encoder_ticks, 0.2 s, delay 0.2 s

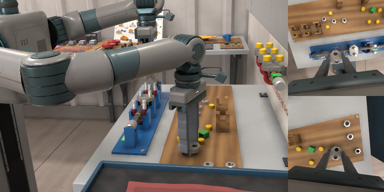R joints 90 32 -88 81 -91 92 -114, 702 -210 29, 0 0 -100, -30 -95 0, 45. L joints 102 34 -85 116 -77 96 -94, 515 121 140, 0 0 -100, 6 -100 0, 45. Torso joints 612. Camera 818 -1006 447, -27 91 -33, 96 26 -6
3069,2415,1051,2968,1014,3096,752,45,3204,2430,1082,3363,1176,3140,983,45,612

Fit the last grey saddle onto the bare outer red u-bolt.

3109,2416,1069,3016,1047,3140,778,35,3205,2430,1083,3364,1176,3141,984,35,612
